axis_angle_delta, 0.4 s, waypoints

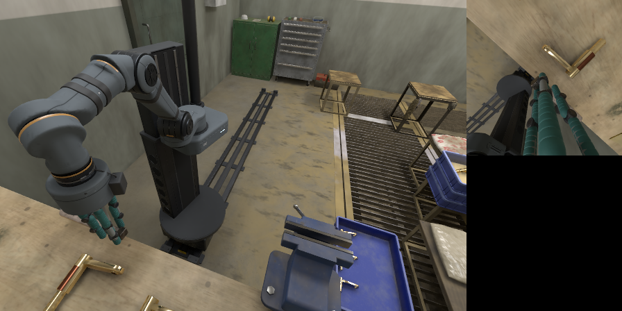R 271 -515 959, 1 0 -100, 25 -97 1, 34. Base. Camera 652 -594 1449, -40 65 -64, 83 55 4

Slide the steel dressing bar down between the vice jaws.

position: 2.4 0.0 2.5; rotation: -0.57 0.42 0.71 27.6; gripper: 0.0
